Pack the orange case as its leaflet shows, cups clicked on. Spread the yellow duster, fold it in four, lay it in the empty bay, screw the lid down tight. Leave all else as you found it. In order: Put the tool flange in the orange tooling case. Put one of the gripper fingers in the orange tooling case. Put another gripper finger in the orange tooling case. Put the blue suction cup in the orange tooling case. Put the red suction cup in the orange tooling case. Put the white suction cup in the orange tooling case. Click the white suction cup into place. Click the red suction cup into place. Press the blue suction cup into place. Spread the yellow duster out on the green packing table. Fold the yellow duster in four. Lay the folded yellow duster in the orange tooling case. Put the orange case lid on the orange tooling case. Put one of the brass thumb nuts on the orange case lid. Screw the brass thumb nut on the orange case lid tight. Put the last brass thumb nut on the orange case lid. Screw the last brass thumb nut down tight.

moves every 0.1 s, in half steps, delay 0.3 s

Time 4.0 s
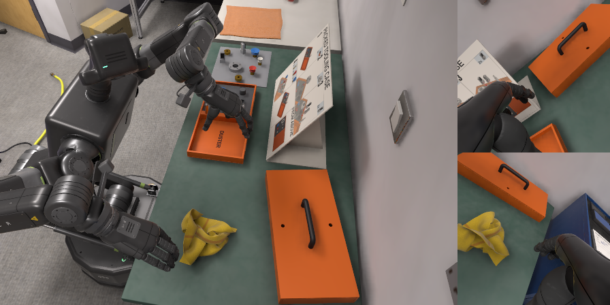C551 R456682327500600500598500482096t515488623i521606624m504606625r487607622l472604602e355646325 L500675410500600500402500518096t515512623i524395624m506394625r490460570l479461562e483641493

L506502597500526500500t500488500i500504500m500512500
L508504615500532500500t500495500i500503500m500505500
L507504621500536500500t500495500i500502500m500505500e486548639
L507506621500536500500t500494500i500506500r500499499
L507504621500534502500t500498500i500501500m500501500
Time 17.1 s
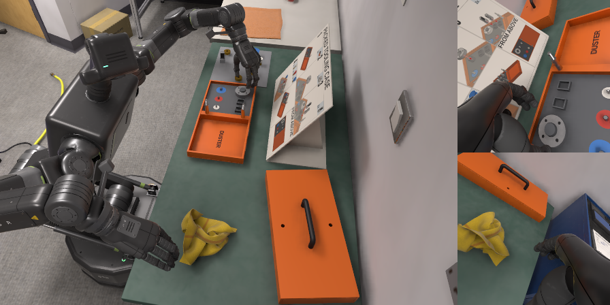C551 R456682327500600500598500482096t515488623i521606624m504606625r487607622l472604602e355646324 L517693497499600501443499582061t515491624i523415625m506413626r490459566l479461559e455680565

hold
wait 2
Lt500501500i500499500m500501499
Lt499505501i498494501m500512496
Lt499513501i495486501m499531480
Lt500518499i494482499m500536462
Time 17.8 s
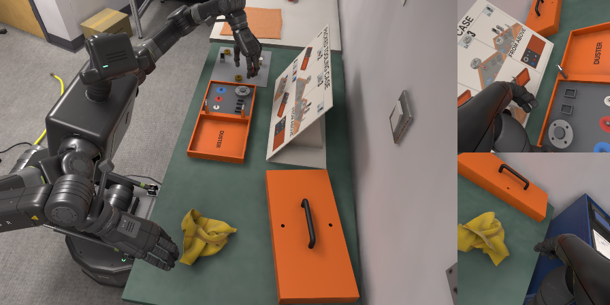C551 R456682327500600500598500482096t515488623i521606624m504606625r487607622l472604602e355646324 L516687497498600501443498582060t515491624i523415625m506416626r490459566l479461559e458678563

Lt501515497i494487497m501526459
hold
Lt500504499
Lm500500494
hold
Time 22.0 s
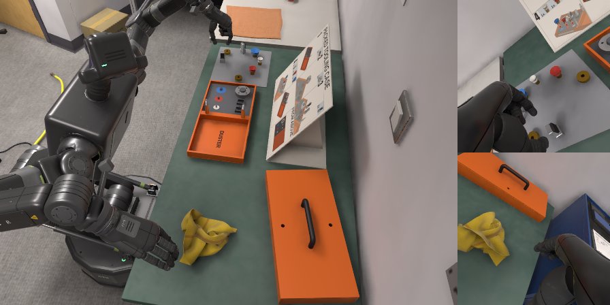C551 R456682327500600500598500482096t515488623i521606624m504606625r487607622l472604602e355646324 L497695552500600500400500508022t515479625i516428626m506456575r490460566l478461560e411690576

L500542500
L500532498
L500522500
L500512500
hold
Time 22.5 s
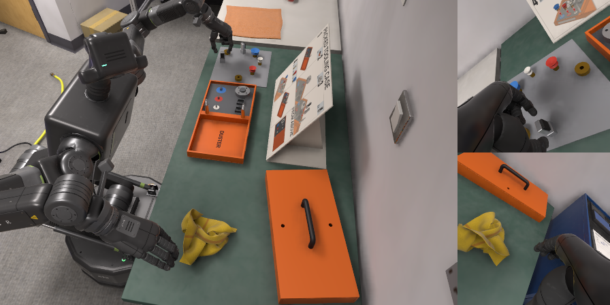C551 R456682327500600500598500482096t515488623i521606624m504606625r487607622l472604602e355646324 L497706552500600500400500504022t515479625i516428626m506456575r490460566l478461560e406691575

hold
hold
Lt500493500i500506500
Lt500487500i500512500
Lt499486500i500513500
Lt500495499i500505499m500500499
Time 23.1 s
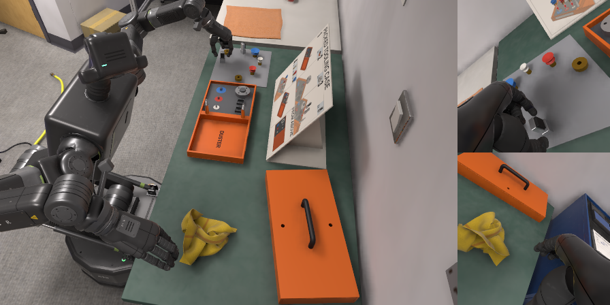C551 R456682327500600500598500482096t515488623i521606624m504606625r487607622l472604602e355646324 L497708552500600500400500504020t515478625i516429626m506456575r490460566l478461560e405691575

Lt501487495i502513495m500500497r500499498l501500498
Lt503478491i504522490r500500497
Lt503473489i504526489m500500497r500500497l501500497
Lt503473489i505525489m500500497r500500497
Li503526488m500500497r500500497l501500497
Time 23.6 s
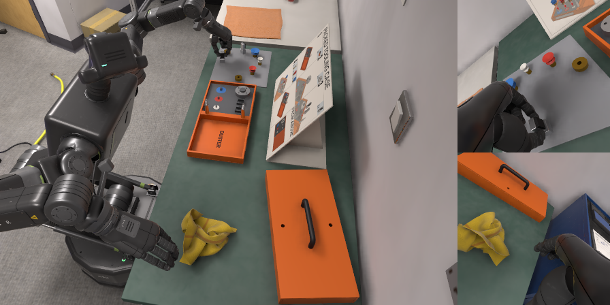C551 R456682327500600500598500482096t515488623i521606624m504606625r487607622l472604602e355646324 L497708552500600500400500504004t515467624i516440625m506456572r490460564l479461558e405691575

Lt505474489m500500497r500500497
Li505525489m500500497r500500497l500500498
L498496500m500500497r500500497l500500498
L498480500
L500462498m500500497r500499498l500499498e522502502
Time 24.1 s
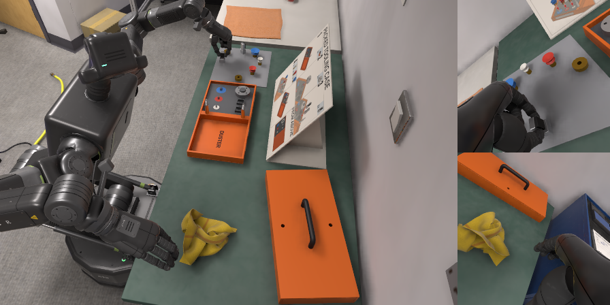C551 R456682327500600500598500482096t515488623i521606624m504606625r487607622l472604602e355646324 L497708552500600500400500504003t514466624i518440625m506456568r490460560l479461555e405691575

L503440488
L506430472500502500500
L513434447500504500500m500499498r499499499l500499499
L519448421500506500500
L523466404500506500500
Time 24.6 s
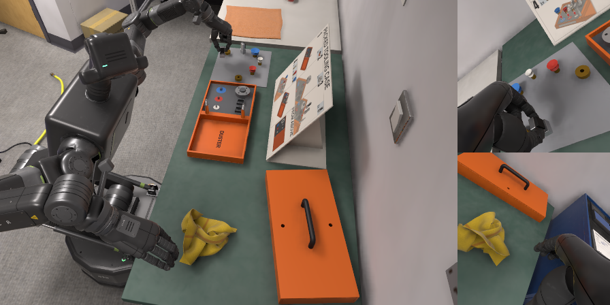C551 R456682328500600500598500482096t515488623i521606624m504606625r487607622l472604602e355646324 L498698550500600500400500505003t515466624i516440625m506456564r491459557l479460552e411690576

L523482398500506500500r500498499l500499499
L523492396500506500500
L523496394500506500500
L523498394500506500500
L523500394500506500500
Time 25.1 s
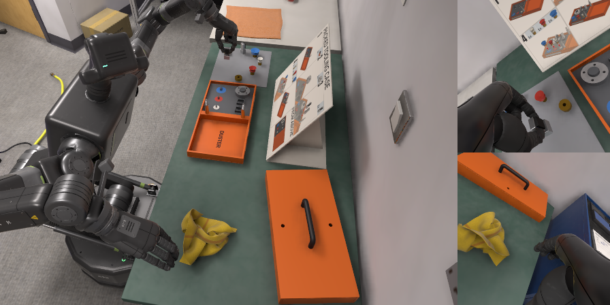C551 R456682327500600500598500482096t515488623i521606624m504606625r487607622l472604602e355646324 L503690528500600500400500509004t515466624i516440625m506455562r490457556l478458551e429684575

L523498394500506500500e589470468
L523498394498506500500
L523498396498506500500
L523506400500506500500
L517524419
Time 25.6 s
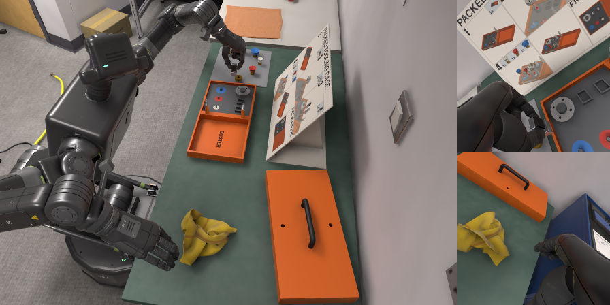C551 R456682327500600500598500482096t515488623i521606624m504606625r487607622l472604602e355646324 L509690501500600500401500514004t515466624i516440625m506455562r490457556l478458551e451677567

L511540443
L504544472498502498500
L501538492
L498524502
hold
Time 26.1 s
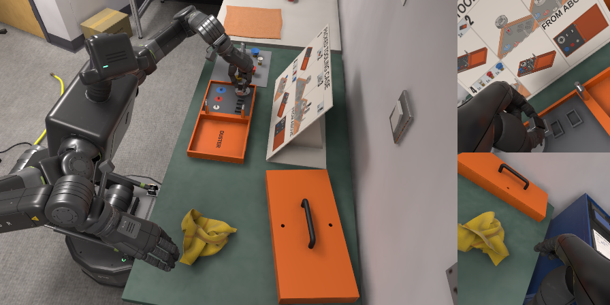C551 R456682327500600500598500482096t515488623i521606624m504606625r487607622l472604602e355646324 L514697483500600501402500517004t515466624i516440625m506455562r490457556l478458551e465676558

hold
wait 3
L498496504
hold
hold
hold
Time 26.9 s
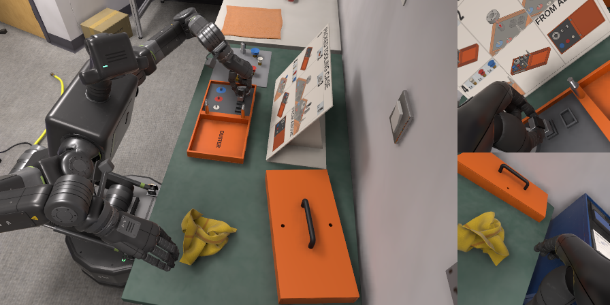C551 R456682327500600500598500482096t515488623i521606624m504606625r487607622l472604602e355646324 L513700483500600500402500518004t515466624i516440625m506455562r490457556l478458551e464677559

L500500500
L502502500500498500500
L502504500
L502504500e498492500
Le498496502
hold
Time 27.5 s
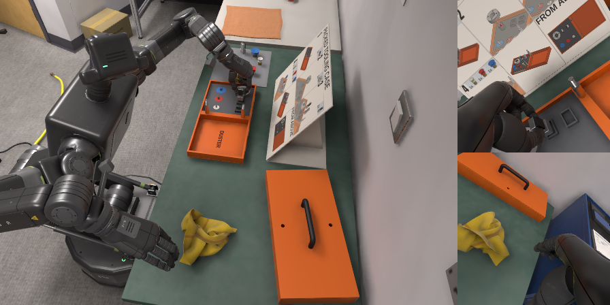C551 R456682327500600500598500482096t515488623i521606624m504606625r487607622l472604602e355646324 L514701483500600500401500517004t515466624i516440625m506455562r490457556l478458551e464678559

hold
hold
L498496502
hold
hold
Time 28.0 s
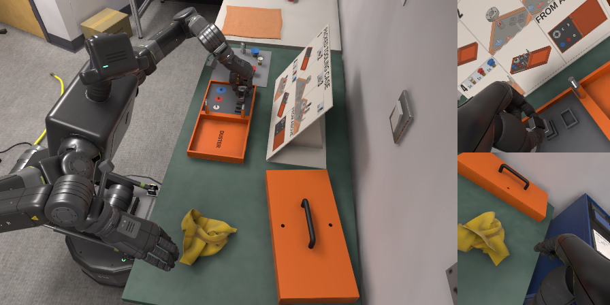C551 R456682327500600500598500482096t515488623i521606624m504606625r487607622l472604602e355646324 L514701483500600500401500517004t515466624i516440625m506455562r490457556l478458551e464677559

hold
L498502500
L498504500
L498510502
L498512502
L498514502
L498510502
hold
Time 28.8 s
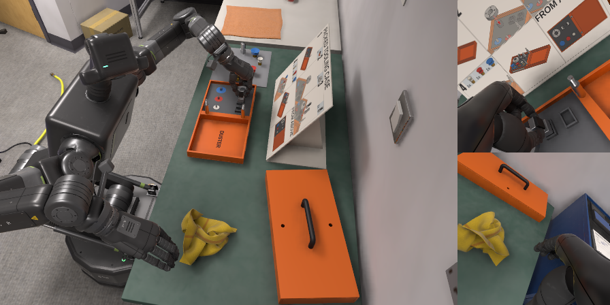C551 R456682327500600500598500482096t515488623i521606624m504606625r487607622l472604602e355646324 L514703484500600500401500517004t515466624i516440625m506455562r490457556l478458551e464678559

L498500500
hold
hold
hold
hold
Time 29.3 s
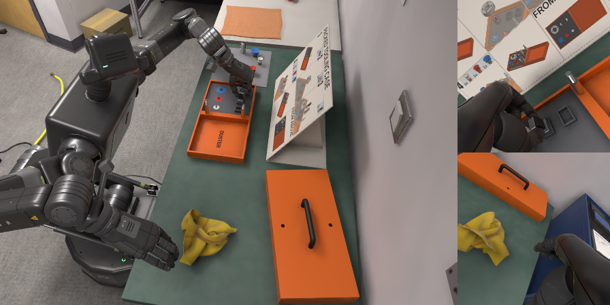C551 R456682327500600500598500482096t515488623i521606624m504606625r487607622l472604602e355646324 L514705484500600500401500517004t515466624i516440625m506455562r490457556l478458551e463678560

L498500502t504480493i504520492
Lt501493498i501507498
Lt500501500i500499500
Li499499500
Lt500502500i499499500
Lt500502500i500498500
Lt500506500i500494500m500500502r500501501l500501501
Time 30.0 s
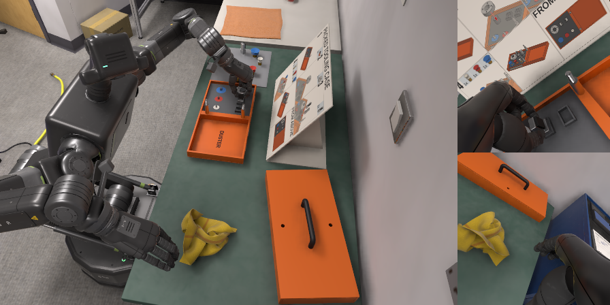C551 R456682327500600500598500482096t515488623i521606624m504606625r487607622l472604602e355646324 L514705484500600500401500517007t515468624i516437625m506455562r490457556l478458551e463678560

Lt500508500i500492500r500501502
Lt500506500i499495500m500501507r500502506l501502505
Lm500500506r500501504l501501504
Lm500500506r500503504l501501506
L498496500m500499503r500502503
Lm500500502r500501503l500501504
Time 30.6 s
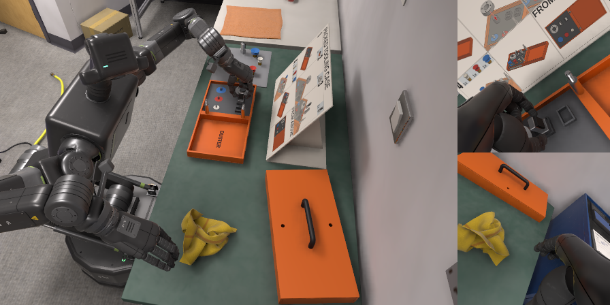C551 R456682327500600500598500482096t515488623i521606624m504606625r487607622l472604602e355646324 L514705484500600500401500517018t515476624i515430625m506456567r490459560l478460554e463679560

Lm500500502l500500502
L500494502r500499501
L500488502m500500502r500499501
L498476500r500499501
L498450500m500501501r500499501
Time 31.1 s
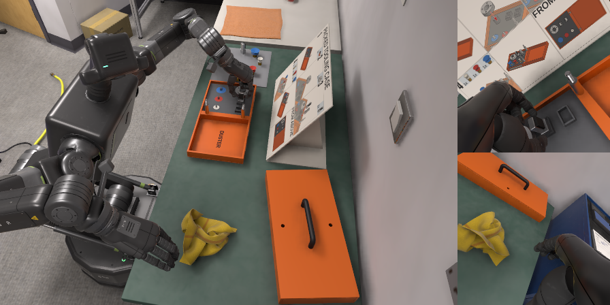C551 R456682327500600500598500482096t515488623i521606624m504606625r487607622l472604602e355646324 L514705484500600500401500517019t515477624i515430625m507456572r490461564l478461559e463678560

L498426504t500502500i500498500m500501501r500500501
L498418518500506500500
L501426534500514500500
L502450564500524500500e457498530
L504472589500534500500
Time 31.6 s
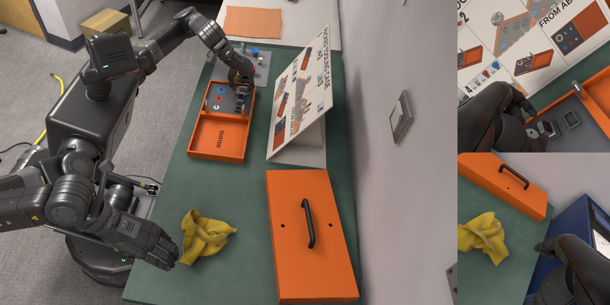C551 R456682327500600500598500482096t515488623i521606624m504606625r487607622l472604602e355646325 L514694484500600500402500517020t515477624i515429625m507457574r490460566l479461560e465674558

L503486605500538500500
L505490607500540500500
L505490605500540500500
L505488603500540500500
L505488605500540500500
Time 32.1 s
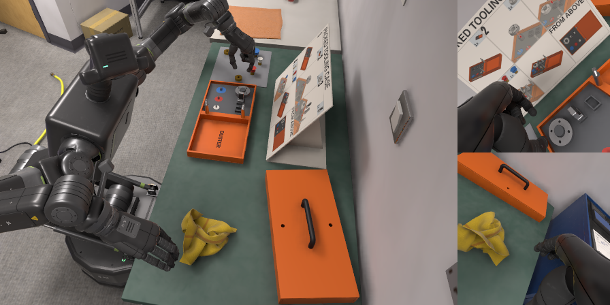C551 R456682327500600500598500482096t515488623i521606624m504606625r487607622l472604602e355646324 L515685503500600500409500541021t515479624i515428625m507457574r490460566l479461560e451678567

L505488605500542498500
L503490603502542500500
L503490603502540500500
L505490603502540500500
L505494601500536498500e521488492
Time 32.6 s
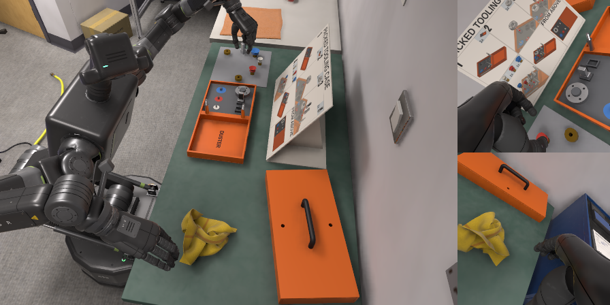C551 R456682327500600500598500482096t515488623i521606624m504606625r487607622l472604602e355646324 L516683526500600499426500567021t515479624i515428625m507457574r490460566l479461560e444680570

L504510593502528498500e516488495
L503528585502516500500e506494497
L503544579502508500500
L503548575
L501544562502500500500
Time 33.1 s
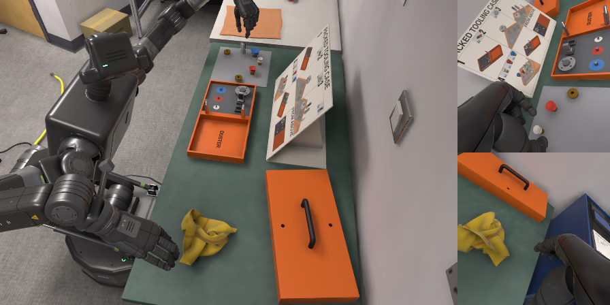C551 R456682327500600500598500482096t515488623i521606624m504606625r487607622l472604602e355646324 L518683553500600499451501587021t515479624i515428625m507457574r490460566l479461560e448679569

L500532544
L498514522
hold
L498498500
hold
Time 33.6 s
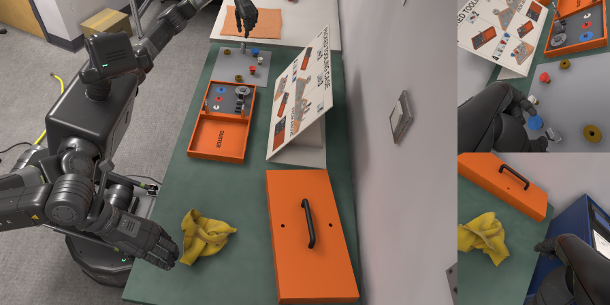C551 R456682328500600500598500482096t515488623i521606624m504606625r487607622l472604602e355646324 L519694569500600499453501588021t515479624i515428625m507457574r490460566l479461560e447680569

hold
hold
L498496498
L498494496
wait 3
L498508498500496500500
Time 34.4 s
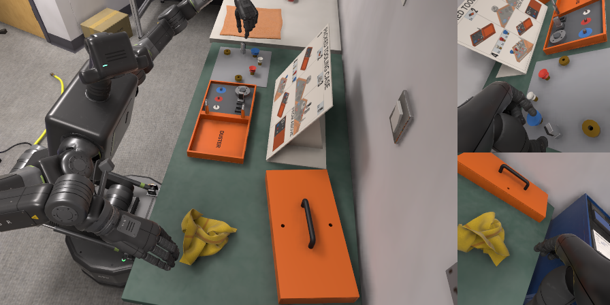C551 R456682328500600500598500482096t515488623i521606624m504606625r487607622l472604602e355646324 L519694569500600500453500588021t515479624i515428625m507457574r490460566l479461560e447680569

L498520498500492500500
L500534500500490500500
L500542500500490500500
L500544500500492500500
L498540500
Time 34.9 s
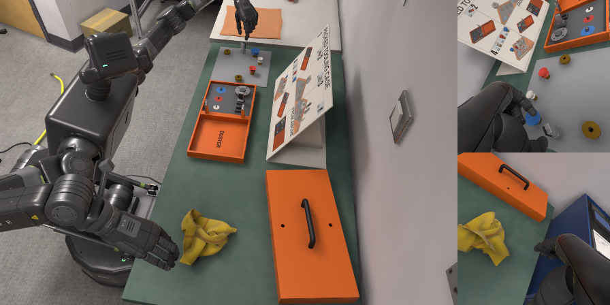C551 R456682327500600500598500482096t515488623i521606624m504606625r487607622l472604602e355646324 L519697569500600500450500587021t515479624i515428625m507457574r490460566l479461560e446681570

L498532498
L498522500
L498510498
L498502500
hold
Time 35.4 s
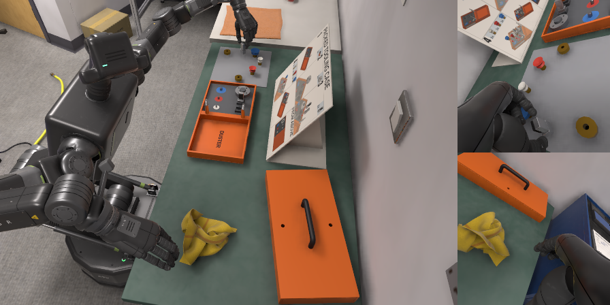C551 R456682328500600500598500482096t515488623i521606624m504606625r487607622l472604602e355646324 L519707569499600500446500584021t515479624i515428625m507457574r490460566l479461560e440684572

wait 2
Lt500495500i500506500
Lt500489500i500511500
Lt500489500i501512500
Lt500490500i500506500
Lt500498500i501505500
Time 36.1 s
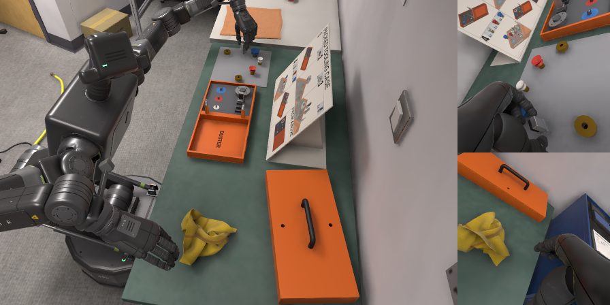C551 R456682328500600500598500482096t515488623i521606624m504606625r487607622l472604602e355646324 L519708569500600500446500584014t515474624i515433626m507457574r490460566l479461560e440684572

Lt501497499i501508498
Lt502488495i503519493m500500497r500500498l500500498
Lt503476490i505526488r500500497l501500497
Lt503474489i505525488m500500497r500500497
Lt503472489i505525488m500500497r500500497l501499497
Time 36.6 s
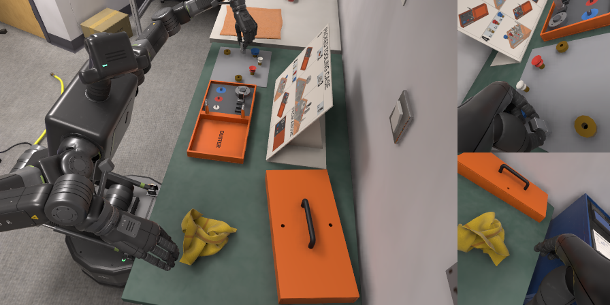C551 R456682328500600500598500482096t515488623i521606624m504606625r487607622l472604602e355646324 L519708569500600500446500584005t515469624i516441625m507457573r490460566l478461559e440684572

Li505526488m500500497r500500497
Lm500500497r500500497l500500498
Lm500500497r500500497l500500498
L498494498
L498478498t503473489m500500497r500499497l500499498
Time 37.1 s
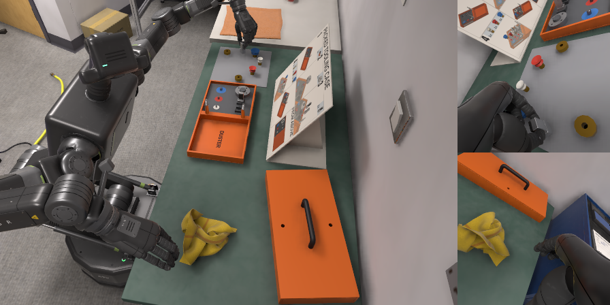C551 R456682328500600500598500482096t515488623i521606624m504606625r487607622l472604602e355646324 L519708569500600500446500584004t515468624i516441625m507456569r490460561l479460555e440684572

L498458496
L497438486500496498500m500500497l500499498
L497428470500490498500m500499498r499499499
L493432441500482500500
L491446415500474500500
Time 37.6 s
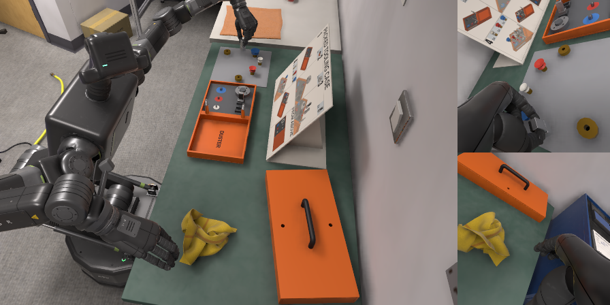C551 R456682328500600500598500482096t515488623i521606624m504606625r487607622l472604602e355646324 L519701568500600500446500584004t515468624i516441625m507456565r491459557l479459552e442683571

L489466399500470500500r500498499
L487484392500470500500
L488494388500472500500
L488496387498472500500
L490496387498472500500
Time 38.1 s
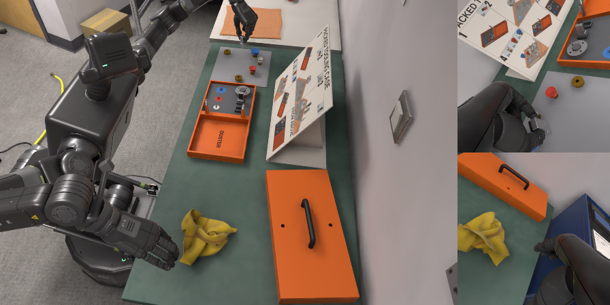C551 R456682327500600500598500482096t515488623i521606624m504606625r487607622l472604602e355646324 L518691548500600501429499571005t515468624i516441625m507455563r490457556l478458551e438682573

L490498387498470500500
L490498389498472500500e533490491
L488498388498472500500e543484486
L488496387498472500500e556480477
L488498387500470500500e569480468
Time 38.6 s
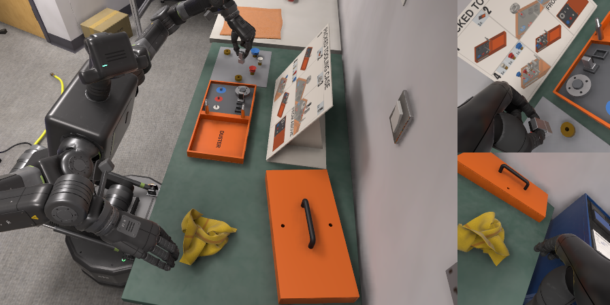C551 R456682327500600500598500482096t515488623i521606624m504606625r487607622l472604602e355646324 L515691520500600501414500552005t515468624i516441625m507455563r490457556l478459551e441682572

L490496389500470500500e580476457
L488496388498472500500e585474447
L488500388498472500500e586466437
L489504393500474500500
L490520413500482500500
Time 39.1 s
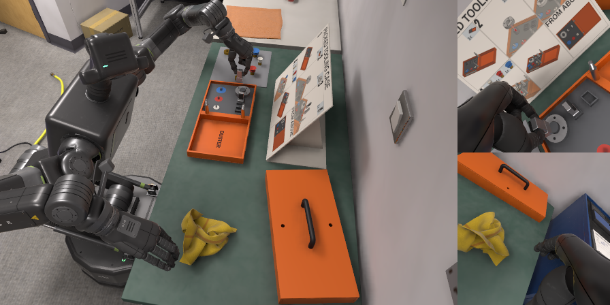C551 R456682327500600500598500482096t515488623i521606624m504606625r487607622l472604602e355646324 L513690492500600500404500529005t515468624i516441625m507455563r490457556l478459551e458677563

L491538437498488500500
L495546469
L497540490t505474489i505525488
L498524500
L500508502500500500500
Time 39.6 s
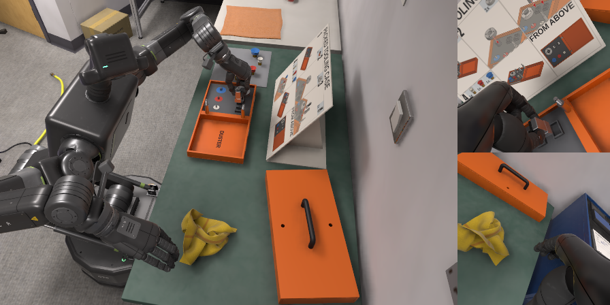C551 R456682327500600500598500482096t515488623i521606624m504606625r487607622l472604602e355646325 L511697472500600500401500515005t515468624i516441625m507455563r490457556l478459551e473673551

hold
L498498502
hold
L500500502
L502502502500502500500t502474490i505526488
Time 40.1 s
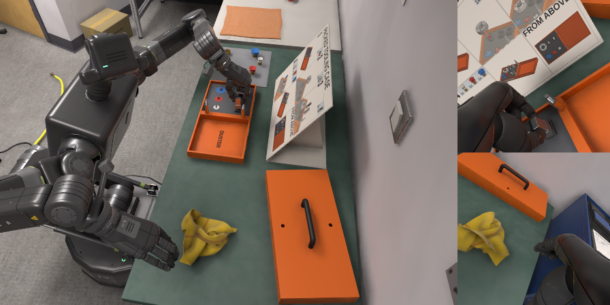C551 R456682327500600500598500482096t515488623i521606624m504606625r487607622l472604602e355646325 L511700472500600500401500515004t517467624i516441625m507455563r490457556l478459551e473675551

L504504504500506500500
L504504504500506500500
L504502504500504500500
hold
hold
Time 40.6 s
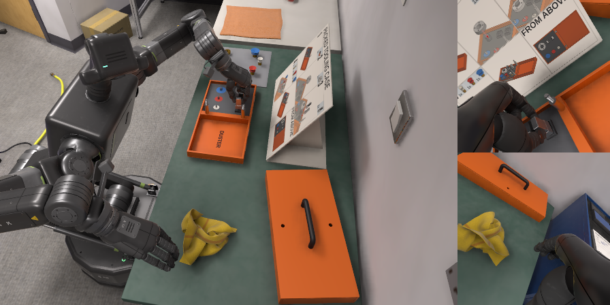C551 R456682327500600500598500482096t515488623i521606624m504606625r487607622l472604602e355646324 L512701473500600500402500518005t516468624i516441625m507455563r490457556l478459551e472676552

Lt502475490
hold
hold
hold
L498498502
L498498504
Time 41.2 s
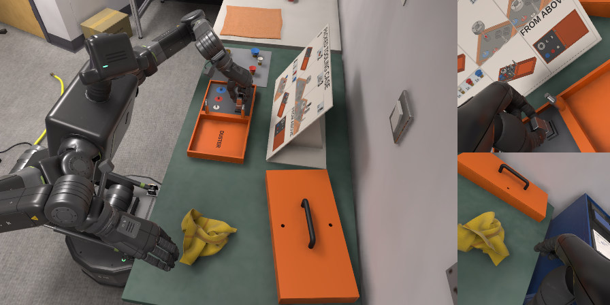C551 R456682327500600500598500482096t515488623i521606624m504606625r487607622l472604602e355646324 L512702473500600500402500518005t516468624i516441625m507455563r490457556l478459551e472676552

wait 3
L500498500
hold
hold
L498498500
L498500500
L498504500
